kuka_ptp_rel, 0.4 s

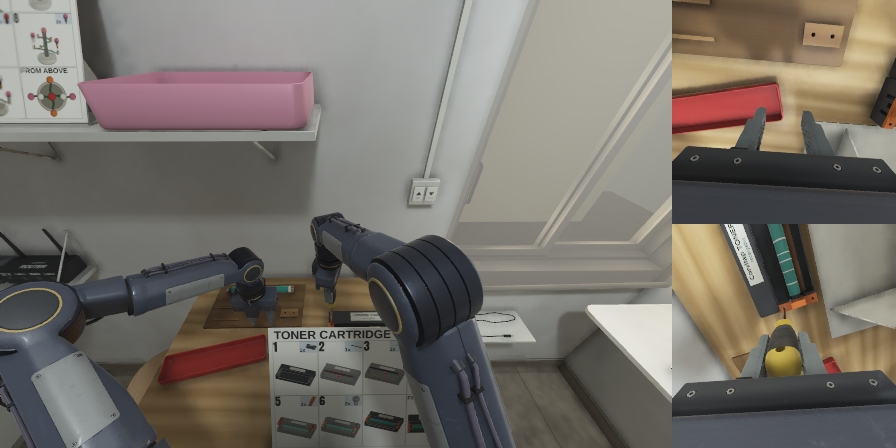R joints -50 50 -34 78 8 67 125, 494 13 210, -1 0 -100, -97 24 0, 32. L joints 38 47 57 103 -63 71 -134, 464 213 128, 0 0 -100, 1 -100 0, 42. Torso joints 535. Base. Camera 61 1 765, 81 0 -59, 0 -100 0

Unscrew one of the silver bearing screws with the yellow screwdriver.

R: PTP_REL {A1 0.83, A2 0.23, A3 1.38, A4 0.01, A5 -1.00, A6 -0.54, A7 -4.77}
R: GRIP(0.0)
L: PTP_REL {A1 -0.04, A2 0.03, A3 -0.01, A4 -0.09, A5 0.02, A6 0.05, A7 -0.04}
